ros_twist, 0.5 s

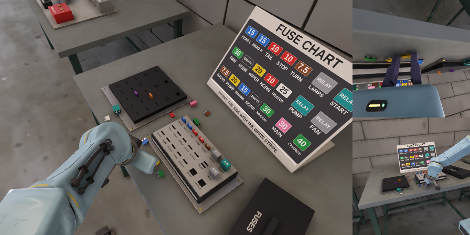R 354 389 9, 38 19 -91, -44 90 0, 25. Base. Camera 253 67 585, 37 51 -78, 82 -57 2

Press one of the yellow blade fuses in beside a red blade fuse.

twist: {linear: {x: 0.003, y: -0.003, z: 0.000}, angular: {x: 0.00, y: 0.00, z: 0.00}}
gripper: {position: 0.010}
cmd_vel: {linear: {x: 0.000, y: 0.000}, angular: {z: 0.000}}
